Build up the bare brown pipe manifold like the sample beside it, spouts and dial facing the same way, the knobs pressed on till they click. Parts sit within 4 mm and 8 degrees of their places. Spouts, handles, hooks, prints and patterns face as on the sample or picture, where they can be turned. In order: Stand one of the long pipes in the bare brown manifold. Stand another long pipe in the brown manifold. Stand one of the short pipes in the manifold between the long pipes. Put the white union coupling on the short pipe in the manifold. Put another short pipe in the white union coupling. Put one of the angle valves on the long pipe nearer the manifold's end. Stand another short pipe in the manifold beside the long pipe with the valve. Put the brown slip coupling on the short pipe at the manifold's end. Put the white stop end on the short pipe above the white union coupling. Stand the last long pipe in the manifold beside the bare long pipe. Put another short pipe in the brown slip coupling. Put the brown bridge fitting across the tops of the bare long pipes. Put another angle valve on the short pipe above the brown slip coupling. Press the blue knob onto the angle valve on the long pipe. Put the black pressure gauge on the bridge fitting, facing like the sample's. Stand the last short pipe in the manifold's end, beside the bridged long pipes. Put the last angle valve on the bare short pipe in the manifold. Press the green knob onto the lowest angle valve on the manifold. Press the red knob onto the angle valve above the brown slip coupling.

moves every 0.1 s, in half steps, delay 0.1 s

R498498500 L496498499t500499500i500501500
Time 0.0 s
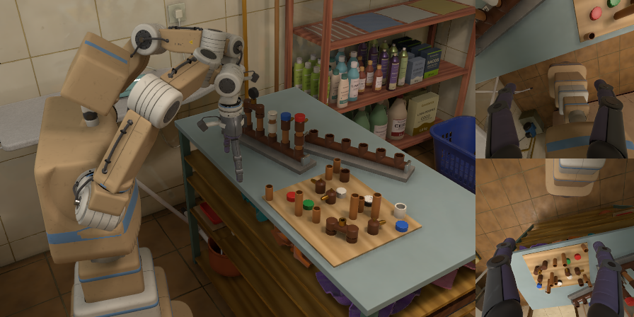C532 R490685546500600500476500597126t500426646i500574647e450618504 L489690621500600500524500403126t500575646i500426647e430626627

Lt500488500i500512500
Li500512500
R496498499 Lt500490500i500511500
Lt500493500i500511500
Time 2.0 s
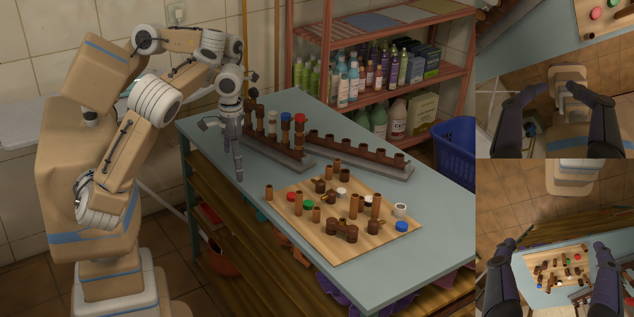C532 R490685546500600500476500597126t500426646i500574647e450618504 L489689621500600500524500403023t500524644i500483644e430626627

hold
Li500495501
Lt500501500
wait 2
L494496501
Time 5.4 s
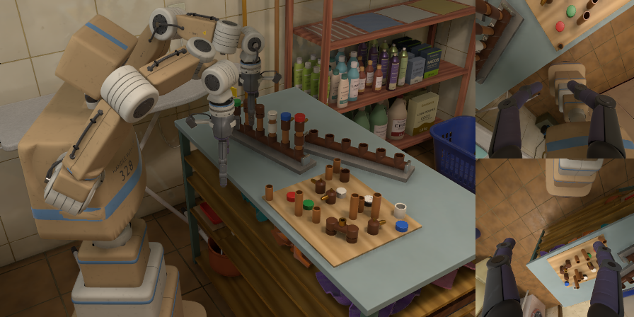C532 R485675527500600500506500600126t500426646i500574647e439611499 L505680599500600500494500400041t500529646i500472647e445614624

B508516428
B508517425
B508517422
B509517418
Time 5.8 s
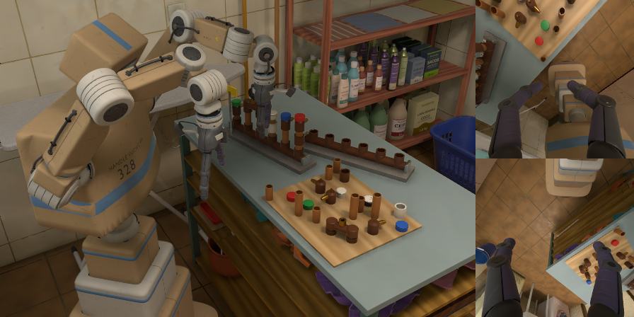C532 R477675514500600500528500596126t500426646i500574647e427611496 L513680580500600500472500404041t500529646i500472647e460614617

B509518417
B509518418
B509518417
B509518417
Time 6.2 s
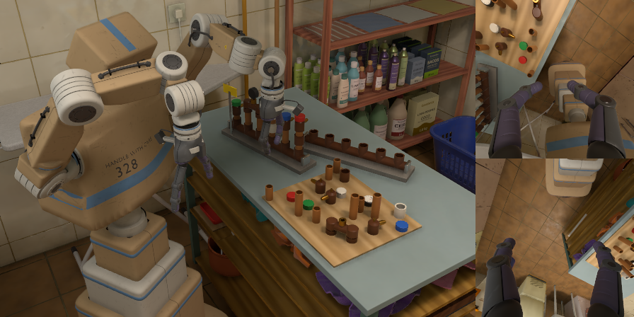C532 R465675501500600500551500586126t500426646i500574647e412611497 L517680556500600500448500414041t500529646i500472647e475614605

B509517421
B509516423
B508516423
B508516427
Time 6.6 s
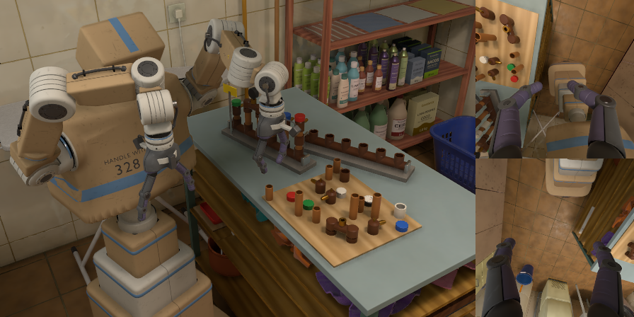C532 R451675492500600500571500571126t500426646i500574647e398611501 L514680532500600500429500430041t500529646i500472647e486614591

B507515431
B507515433
B506513440
B506512445
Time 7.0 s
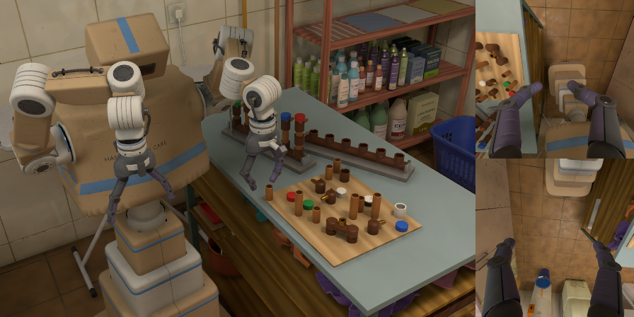C532 R438675488500600500584500554126t500426646i500574647e388611508 L508680514500600500416500446041t500529646i500472647e493614576

B505511451
B505510456
B504508463
B503507468
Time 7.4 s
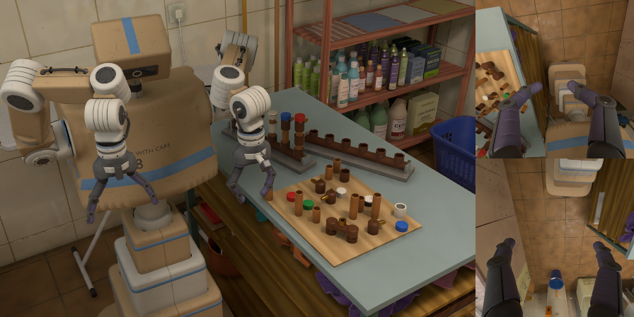C532 R428675486500600500591500541126t500426646i500574647e381611514 L501680502500600500409500459041t500529646i500472647e495614565

B502505476
B502504483
B501502490
hold
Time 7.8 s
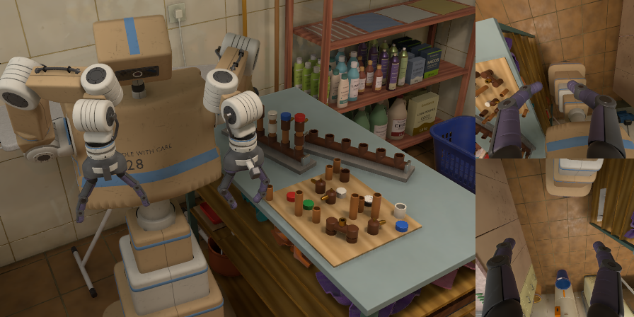C532 R424675486500600500594500535126t500426646i500574647e378611517 L498680497500600500406500465041t500529646i500472647e496614559

hold
hold
hold
hold
L499500504
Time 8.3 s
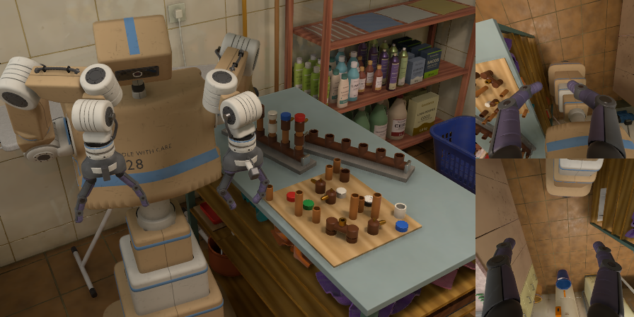C532 R423675486500600500594500535126t500426646i500574647e378611518 L497680496500600500406500465041t500529646i500472647e496614559

L497504506501500504500
L495514507505500509500
L494524511508500515500
L492530515509500521500
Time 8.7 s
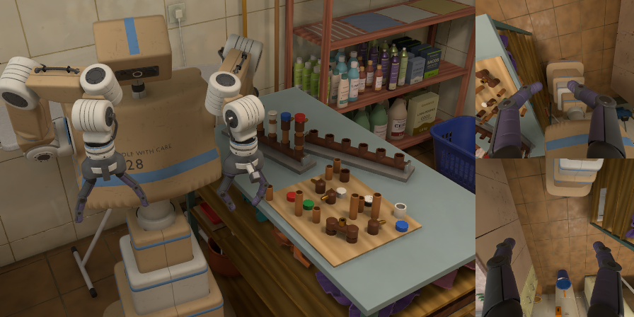C532 R423675486500600500594500535126t500426646i500574647e378611518 L496682497496600503406497465041t500529646i500472647e498615558

L487536518511500526500
L485542522514500530500
L486544526515498536500
L486544530517496541500e575556480
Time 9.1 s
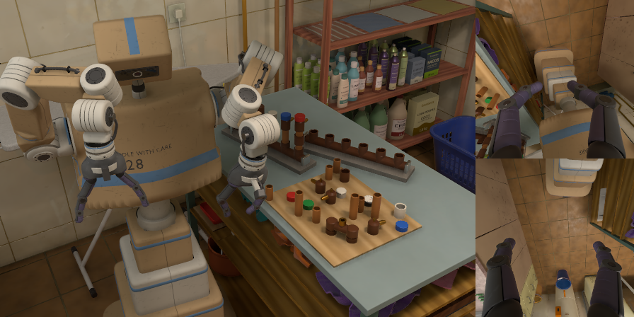C532 R423675486500600500594500535126t500426646i500574647e378611518 L493691501475596512409481464041t500529646i500472647e509619556

L487542533518494543500e579566483
L489538535518492547500e586574492
L495534538515490551500e592582505
L504530541515486551500e593590517
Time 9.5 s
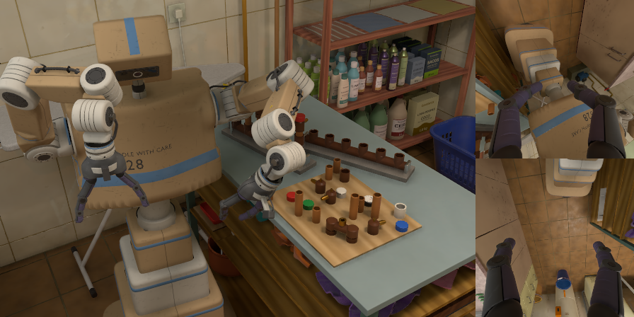C532 R423675486500600500594500535126t500426646i500574647e378611518 L490700508444580521422456456041t500529646i500472647e527632554

L514524542515482551500e591596531
L527520542514478548500e581598545
L540518544512476546500e577594559
L554518550510470544500e571594583
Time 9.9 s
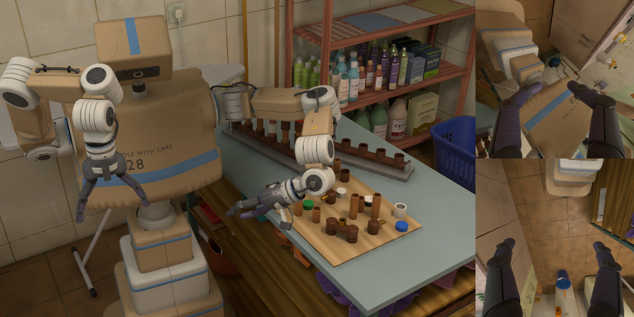C532 R423675486500600500594500535126t500426646i500574647e378611518 L494705516416551517450437441041t500529646i500472647e548653562

L565518555509466536500e561584597
L580520564508462529500e549572614
L587518573507460521500e535556626
L589516583508460513500e522534630
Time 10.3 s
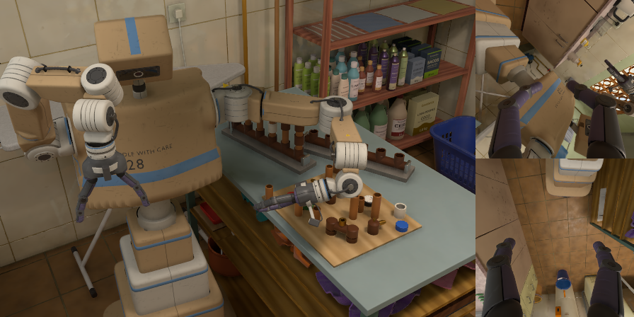C532 R424675486500600500594500535126t500426646i500574647e378611518 L510709528404527495485432428041t500529646i500472647e562672585

L594512594511458506500e510512635
L589506601515460496500e498486629
L586502607518462484500
L581498604524464475500e476446604
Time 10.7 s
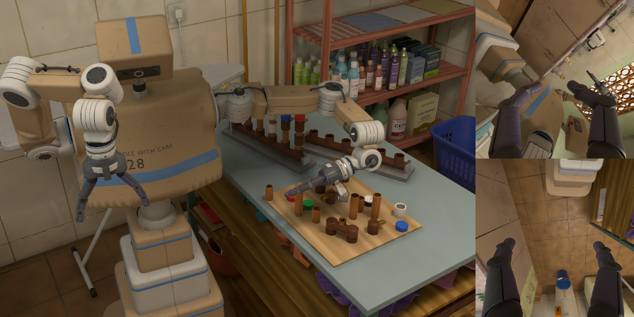C532 R424675486500600500594500535126t500426646i500574647e377611517 L532712549410529467510439421041t500529646i500472647e564674616

L574494593530468470500e473428579
L570494580539470465500e471420550
L566492564541474463500e474420525
L568488552542474461500e475416507
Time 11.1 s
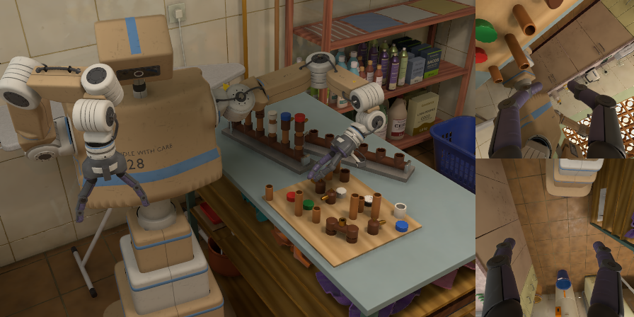C532 R423675486500600500594500535126t500426646i500574647e378611517 L550712568430558457518457412041t500529646i500472647e558658636

L565484539542478461500e477418491
L559478528538482461500e481426477
L554472518536486461500e480430467
L548470507531488464500e481434459
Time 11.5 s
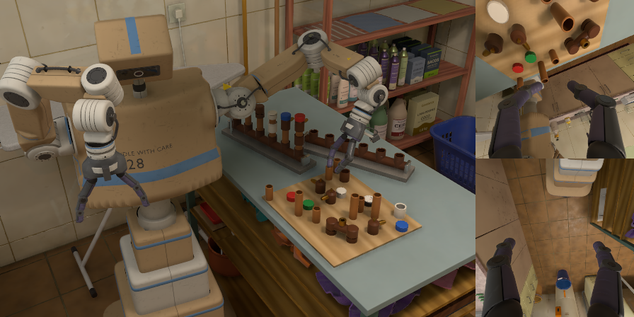C532 R423675486500600500594500535126t500426646i500574647e378611517 L565709577458585470524478405041t500529646i500472647e552641635

L541470498527492467500
L534470491524494469500
L524474485520496470500
L519478482516500474500
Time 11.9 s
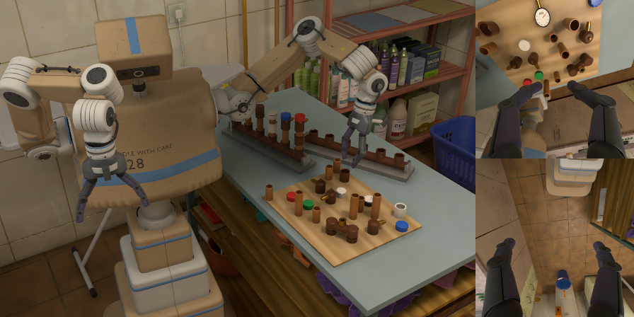C532 R423675486500600500594500535126t500426646i500574647e378611517 L575703576482597487526493404041t500529646i500472647e548627625

L515480480513502480500
L509484479512502484500
L504488482508500487500
L502490488505500491500
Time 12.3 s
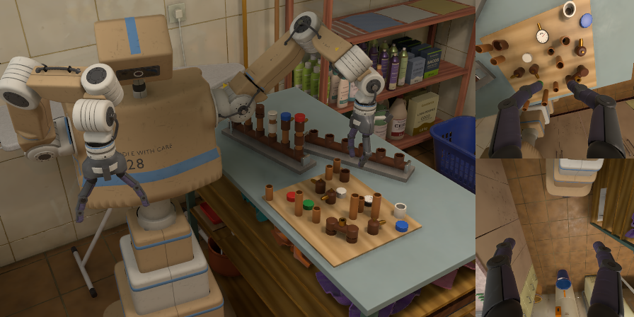C532 R423675486500600500594500535126t500426646i500574647e378611517 L579700571496600498524499403041t500529646i500472647e546621616

L501494494503502494500
L498496498
L498496500500500498500
hold
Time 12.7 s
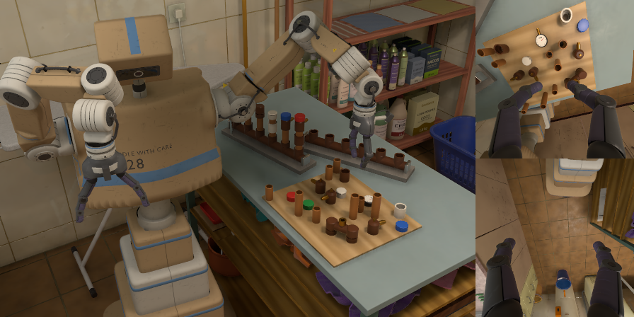C532 R423675486500600500594500535126t500426646i500574647e378611517 L579700570500600500524500403041t500529646i500472647e545620613

hold
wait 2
L494496501
hold
hold
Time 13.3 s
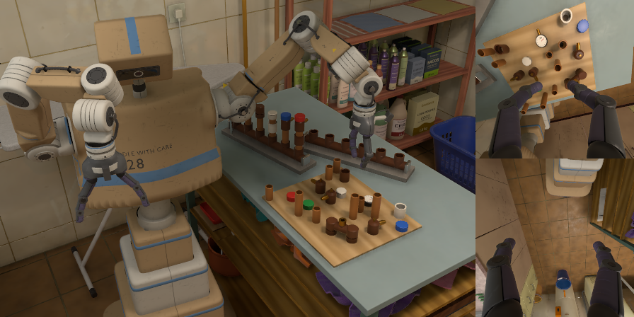C532 R423675486500600500594500535126t500426646i500574647e378611517 L579700570500600500524500403041t500529646i500472647e545620613

L496498499
L496512499
L498532502
L498552502
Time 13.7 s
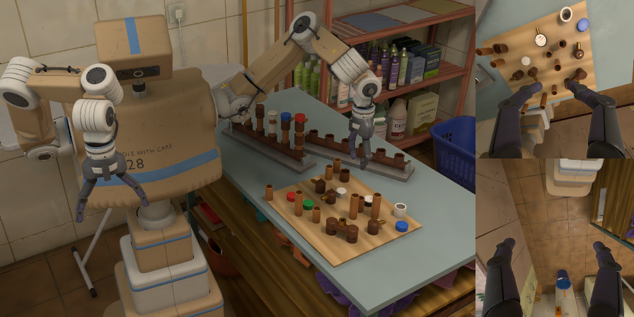C532 R423675486500600500594500535126t500426646i500574647e378611517 L579702569500600500524500403041t500529646i500472647e545620613

L498564502498500500500
L498566502
L496566501
L496550501
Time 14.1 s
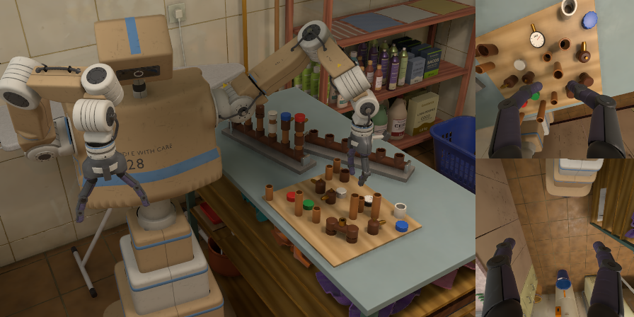C532 R424675486500600500594500535126t500426646i500574647e378611517 L579717569500600500524500403041t500529646i500472647e551627615

L496532501
L498514502
hold
hold
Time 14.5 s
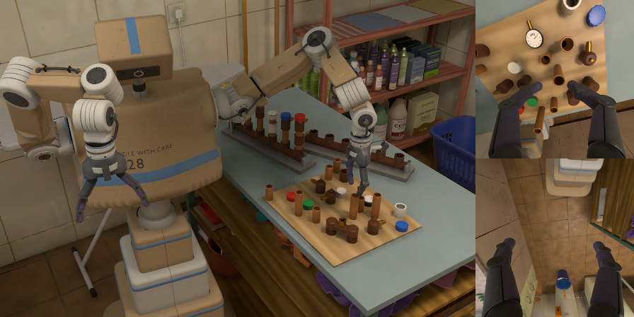C532 R423675486500600500594500535126t500426646i500574647e378611517 L579723569500600500524500403041t500529646i500472647e554632615

hold
L497508494
L496518487
L497512490
hold
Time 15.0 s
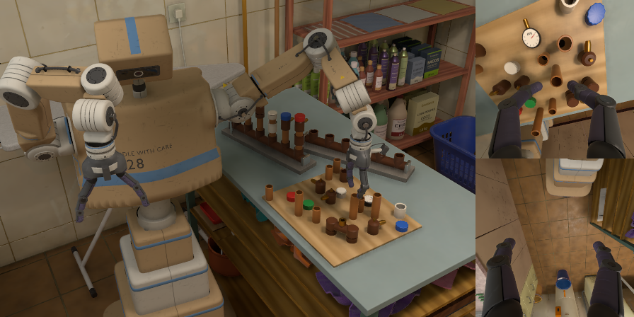C532 R423675486500600500594500535126t500426646i500574647e378611517 L579726568500600500524500403041t500529646i500472647e555633613

L496496501
hold
L498500502t500495500i500505500
L498512502500502500500
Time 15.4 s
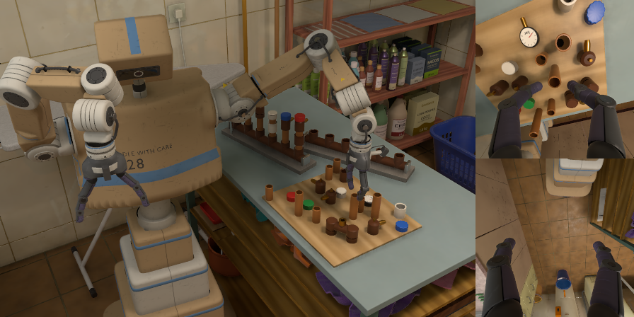C532 R423675486500600500594500535126t500426646i500574647e378611517 L579726567500600500524500403041t500529646i500472647e555633613

L497522504i500505500
L497524504t500496500i500505500
L496520501t500496500i500505500
L496508501t500496500i500505500
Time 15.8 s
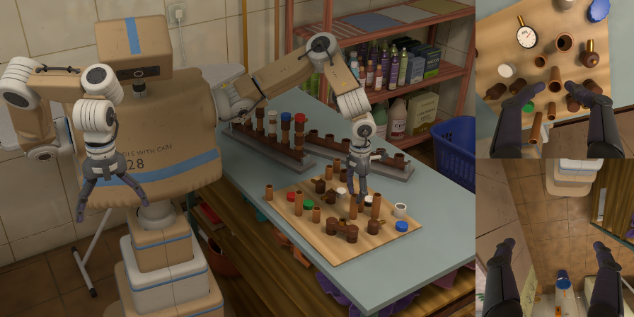C532 R424675486500600500594500535126t500426646i500574647e378611517 L579731567500600500523500403029t500523646i500477647e556636612

Lt500496500i500505500
L498496502t500496500i500505500
Lt500497499i500506498
Lt500489495i500518492
Lt500481491i500529485
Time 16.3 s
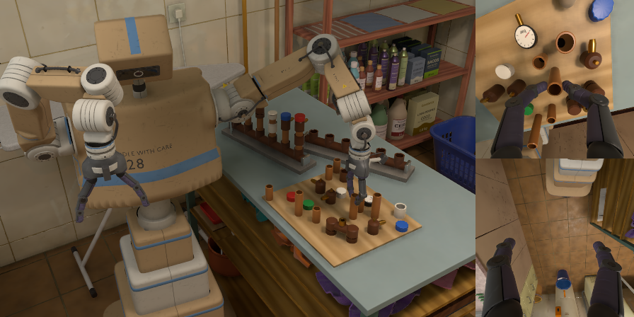C532 R423675486500600500594500535126t500426646i500574647e378611517 L579732567500600500523500403021t500519646i500482647e557636612

Lt500478490i500531484
hold
hold
L498472502t500469482i500544470
L499444506502498500500t500460473i500553455
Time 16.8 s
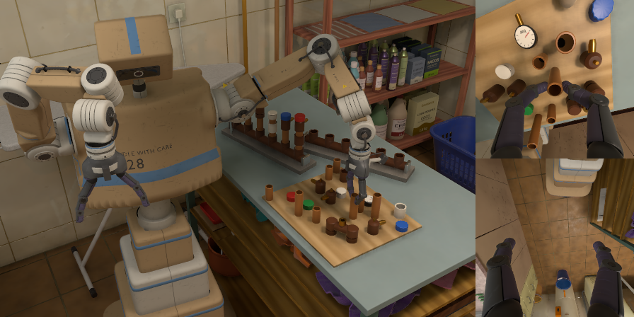C532 R423675486500600500594500535126t500426646i500574647e378611517 L579732567500600500523500403018t500518645i500483646e557636612

L507424523502486500500i500553454
L518418543500474500500t500461473i500554453
L533436567500460500500
L543466587502448500500e487492537
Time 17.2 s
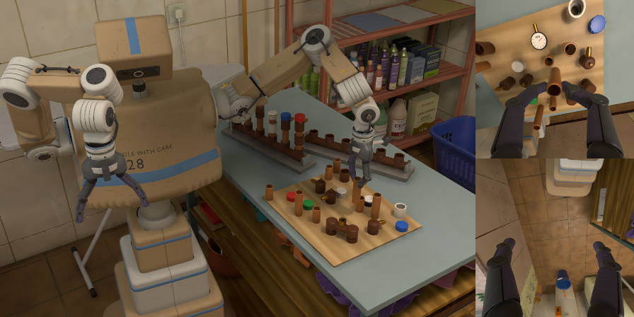C532 R423675486500600500594500535126t500426646i500574647e378611517 L581718572500600500533500406016t500516644i500483646e552630617

L549482600502440500500e489498535
L549486602502438500500e492502529
L547488601502438500500e494498515
L549488600502440500500e499500506
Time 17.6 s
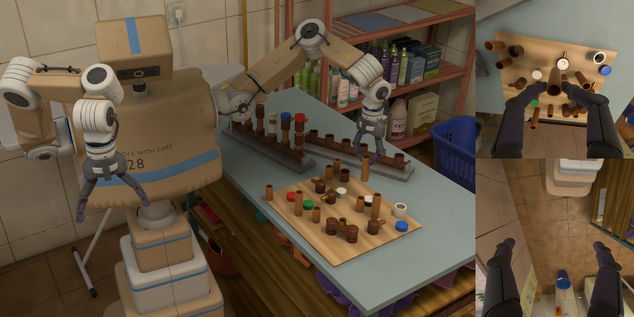C532 R424675486500600500594500535126t500426646i500574647e378611517 L592713592499600499569500428016t500516644i500483646e550629626

L549488600504440501500
L549490600504440501500
L549490600504440501500
L549490600504440501500
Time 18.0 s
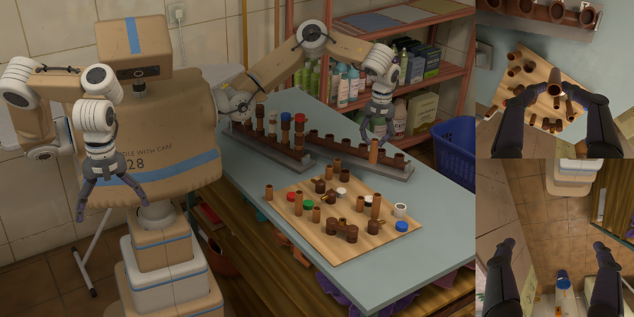C532 R423675486500600500594500535126t500426646i500574647e378611517 L603711614497600499594502466016t500516644i500483646e550631627

L547496595502440500500
L544504589502446498500
L528516560504464499500
L512526532502482498500
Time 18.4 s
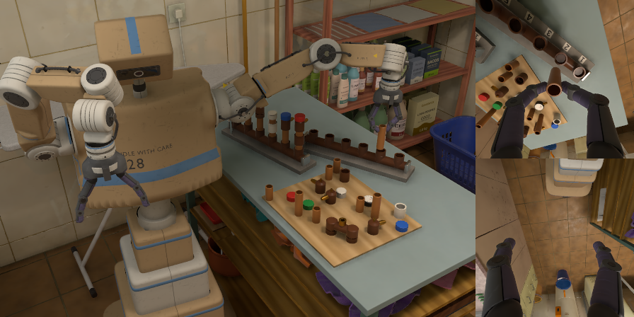C532 R424675486500600500594500535126t500426646i500574647e378611517 L613711635496600499599504510016t500516644i500483646e558642620

L502518512
L497504504
hold
hold
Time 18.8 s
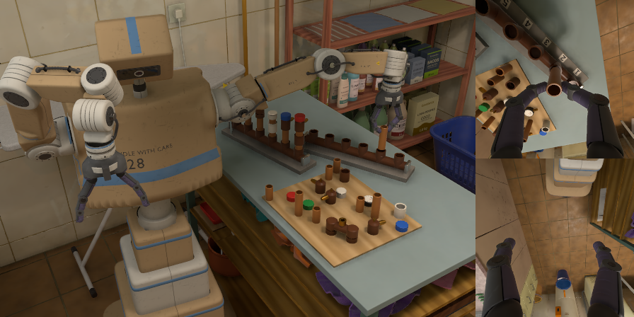C532 R423675486500600500594500535126t500426646i500574647e377611517 L616715639497600499598503518016t500516644i500483646e560647620

hold
hold
L496502501
L496510501500498500500
L496520501
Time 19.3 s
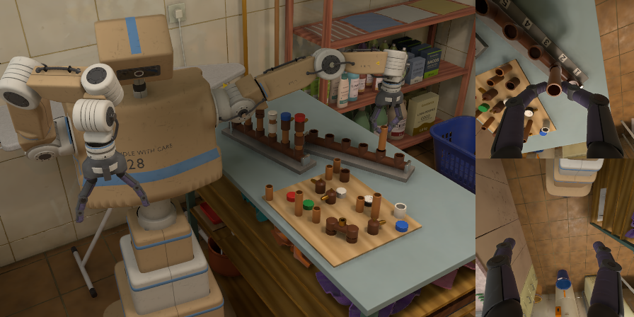C532 R423675486500600500594500535126t500426646i500574647e378611517 L616716639497600500598503518016t500516644i500483646e560647620

L496524501
L496528501
L496528501
L498526502
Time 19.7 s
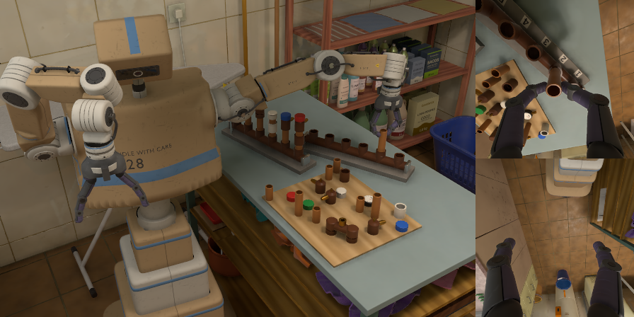C532 R423675486500600500594500535126t500426646i500574647e378611517 L615719639497600500598503519016t500516643i500483645e561649621

L500528502
L499524504500500502500
hold
hold
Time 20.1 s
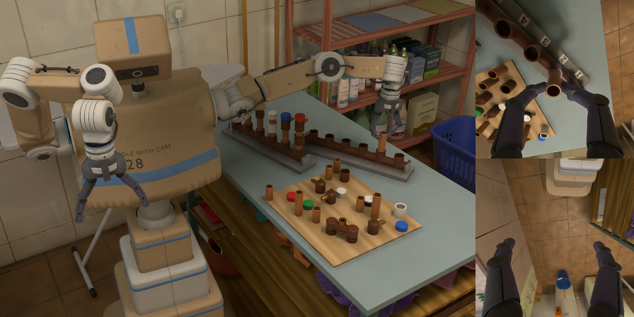C532 R423675486500600500594500535126t500426646i500574647e378611517 L616722639497600500598503519016t500515643i500483645e561650621

hold
L498518502500500502500
hold
hold
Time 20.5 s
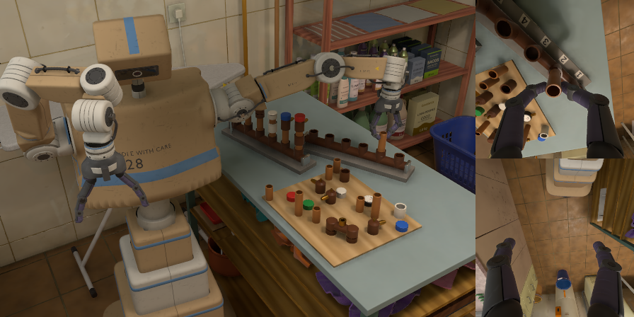C532 R423675486500600500594500535126t500426646i500574647e378611517 L616722639497600500598503519016t500515643i500483645e561650621

L498496502500500500500
L495496503
hold
L496496501500500500500
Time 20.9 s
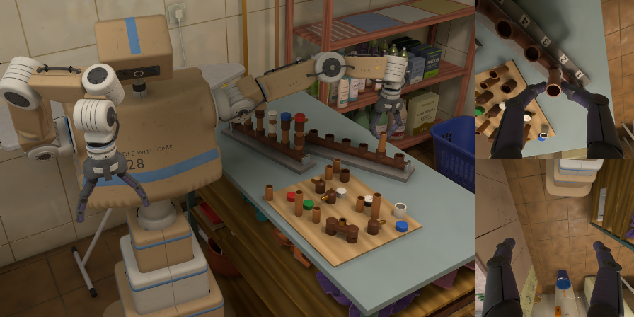C532 R424675486500600500594500535126t500426646i500574647e378611517 L616721639496600500598504519016t500515643i500483646e561650621

L496498501
hold
Lt500470483i500546469
Lt500489496i500519493
Lt500501500i500499500
Lt500503500i500498500
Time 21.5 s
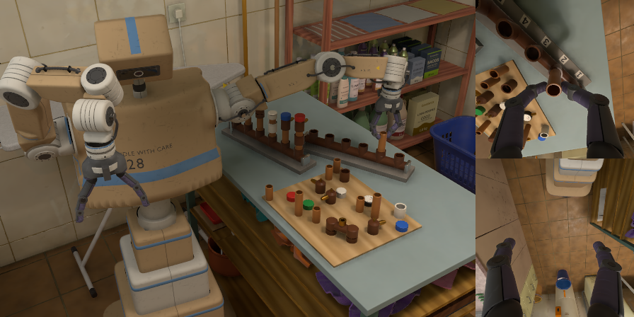C532 R423675486500600500594500535126t500426646i500574647e378611517 L616721639496600500598504519018t500517644i500482646e561650621

Lt500504500i500496500
L496498501t500510501i500491500
Lt500510501i500490500
Lt500506501i500494500
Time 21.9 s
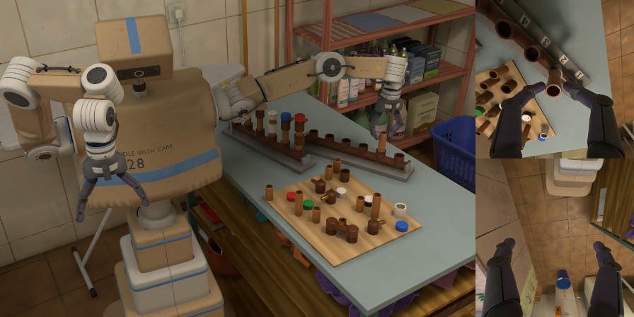C532 R424675486500600500594500535126t500426646i500574647e378611517 L616721639496600500598504519033t500524645i500475646e561650621

Lt500502501
Lt500501501
L496492501
L495474495
L490456484
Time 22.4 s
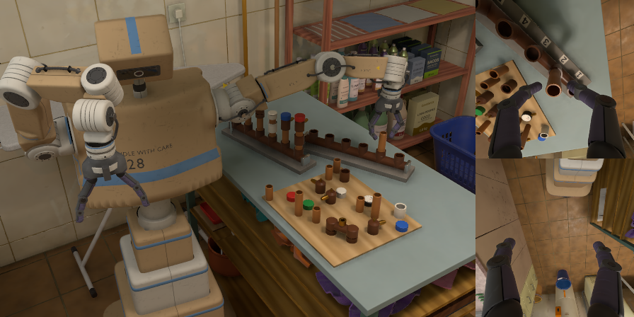C532 R423675486500600500594500535126t500426646i500574647e378611517 L616721639496600500598504519041t500529646i500471646e561649621

L480458453
L471472419498498500500
L467490403e475452509
L466504398500498498500
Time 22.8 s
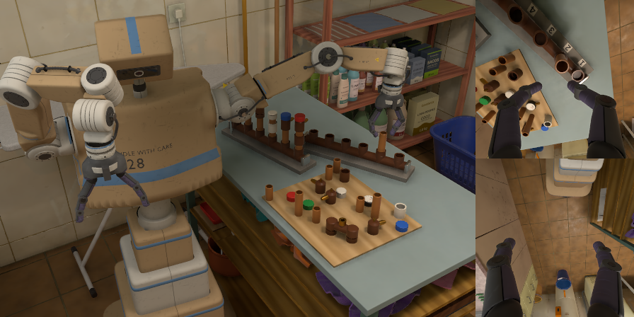C532 R423675486500600500594500535126t500426646i500574647e378611517 L613714628496600500598504520041t500529646i500471646e558641620

L466508398
L466510398e494484487
L465512400498498498500
L466512398
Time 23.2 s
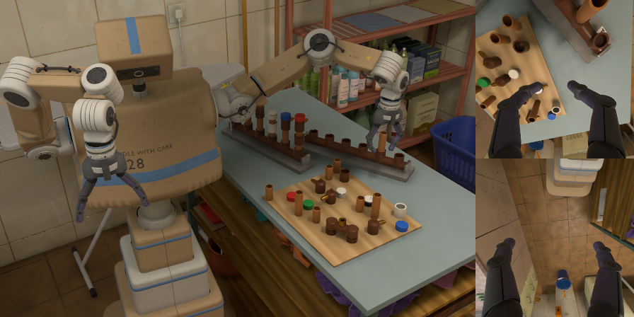C532 R423675486500600500594500535126t500426646i500574647e378611517 L606716605498600501598502521041t500529646i500471646e554634620

L466512398498498500500
L467512401498498500500
L469516403498498500500
L472522413498498500500
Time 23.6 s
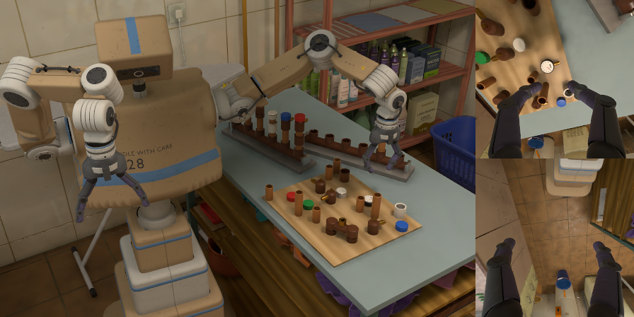C532 R423675486500600500594500535126t500426646i500574647e378611517 L600719582500600501598500522041t500529646i500471646e555634613

L478526438
L485528466
L493518489
L496504497498500500500
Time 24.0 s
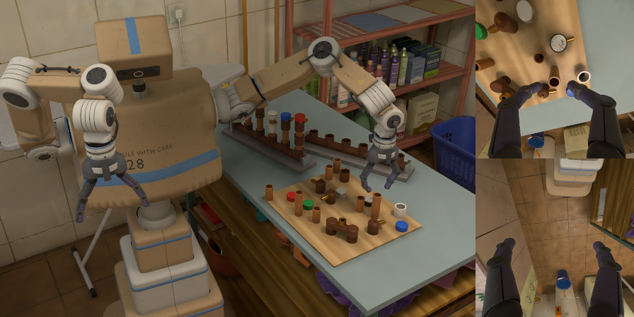C532 R423675486500600500594500535126t500426646i500574647e378611517 L595725568500600501597500523041t500529646i500471646e557636605

hold
hold
L499512504t500495500i500504500
L499528504
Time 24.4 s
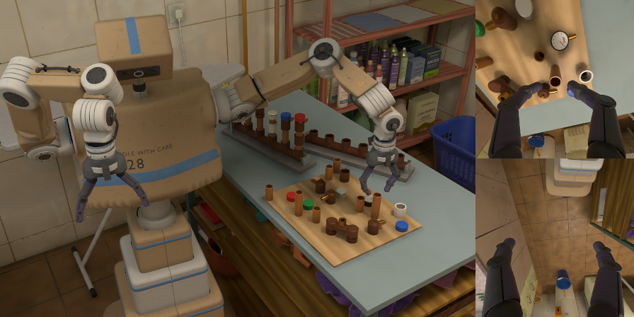C532 R423675486500600500594500535126t500426646i500574647e378611517 L595726567500600500597500523041t500529646i500471646e557637605

L499528504t500495500i500504500
L498520502t500495500i500504500
L496510501500498498500t500495500i500504500
Lt500495500i500504500
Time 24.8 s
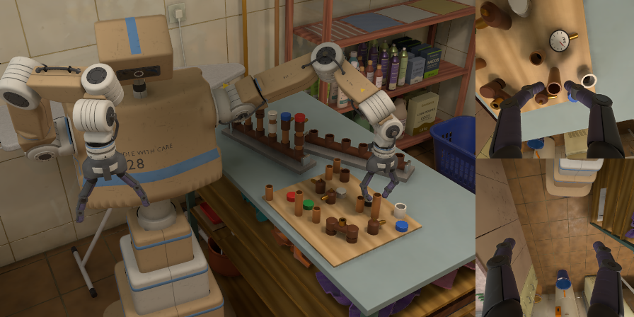C532 R424675486500600500594500535126t500426646i500574647e378611517 L596732568500600500597500523031t500523646i500476646e559640605

Lt500495500i500504500
Lt500495500i500504500
Lt500499500i500500501
Lt500493497i500512496
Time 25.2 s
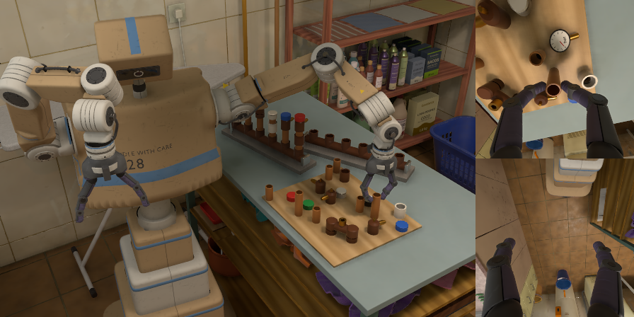C532 R423675486500600500594500535126t500426646i500574647e378611517 L596732567500600500597500524022t500517646i500479647e559640605

Lt500485493i500525489
Lt500479489i500533483
Li500531485
Lt500479490i500531485
